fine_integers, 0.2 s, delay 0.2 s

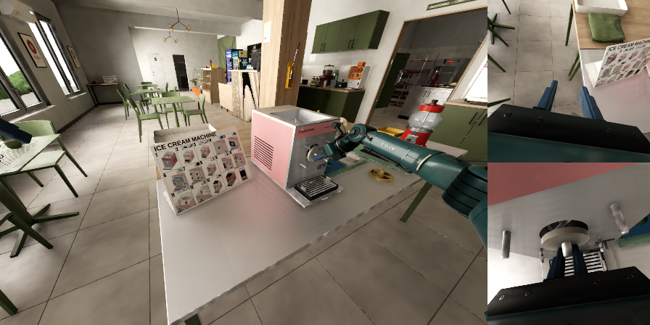R 673 -470 187, 64 18 -74, 27 -96 -1, 15. L 510 380 412, 64 0 -77, 0 -100 0, 43. Base. Camera 118 -19 531, 85 -18 -50, -20 -98 0
67256,-47031,18670,-28160,-3807,-10774,1497,51044,38028,41244,-29516,76,-10683,4294,0,0,0

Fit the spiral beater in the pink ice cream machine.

67881,-46805,18745,-28246,-3839,-10660,20,51046,38042,41236,-29518,74,-10683,4294,0,-11,0
